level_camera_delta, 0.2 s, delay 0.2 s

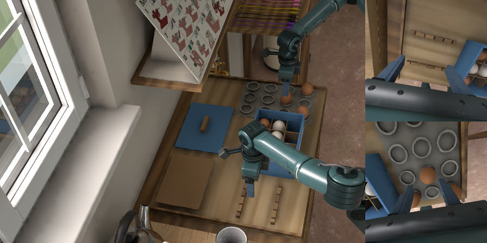R 225 1327 1401, 0 100 0, 29 0 96, 53. L 68 1289 965, 0 100 0, 28 0 96, 86. Base. Camera 1428, -8 72 69, 99 11 0

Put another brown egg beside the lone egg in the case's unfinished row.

R500508505500500500500 L500500500
